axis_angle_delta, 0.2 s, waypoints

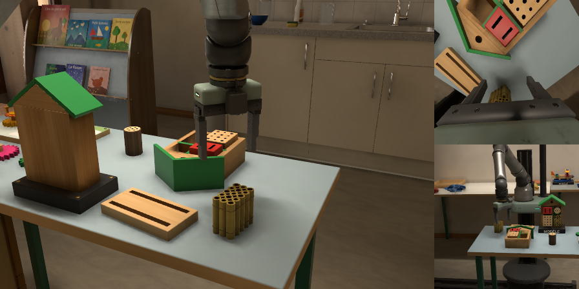R 567 -73 106, 1 0 -100, 75 -66 1, 87. Camera -61 -354 376, 84 41 -36, 43 -90 0

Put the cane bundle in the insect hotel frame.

position: -5.3 -3.1 -0.1; rotation: -0.02 0.03 1.00 18.5
